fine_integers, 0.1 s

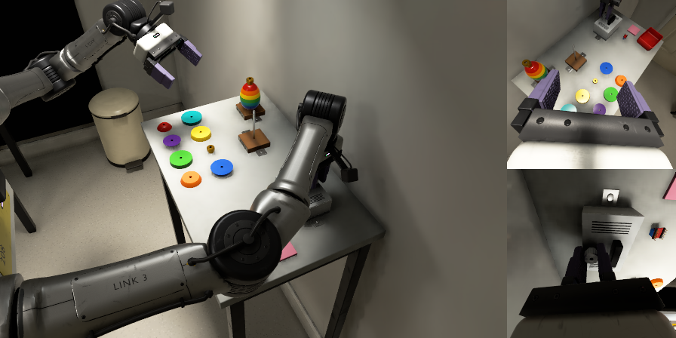R 669 -48 67, 0 0 -100, -97 -24 0, 20. L 491 275 205, 50 -67 -55, -83 -56 -7, 94. Base. Camera 299 -545 684, 30 65 -70, 91 -42 -1
66870,-4795,6749,-24775,19298,35,2014,49125,27508,20540,21537,-12009,12190,9400,0,0,0

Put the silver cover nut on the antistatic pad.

66941,-4812,6749,-28654,12859,40,3,50451,24604,19646,22552,-11209,11574,6600,14,13,-3
